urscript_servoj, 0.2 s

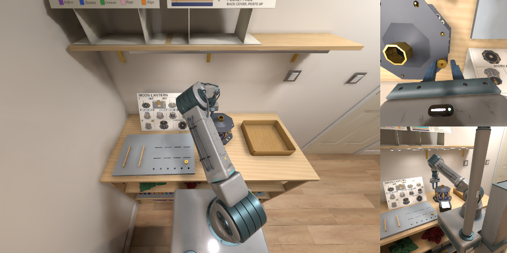R joints -28 60 -49 79 48 62 145, 672 10 155, 0 0 -100, -11 99 0, 34. Torso joints 602. Base. Head -1 49. Camera 2 150 811, 66 -1 -75, -1 -100 0
servoj([-0.4948, 1.0536, -0.8562, 1.3788, 0.8401, 1.0858, 2.5325])
rq_move(175)
set_torso([0.602])
set_base([0.000, 0.000, 0.0000])
set_head([-0.0101, 0.8500])

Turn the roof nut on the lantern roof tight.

servoj([-0.4471, 1.0114, -0.7552, 1.3727, 0.7416, 1.0501, 2.0846])
set_base([0.000, 0.000, -0.0003])
set_head([-0.0101, 0.8486])
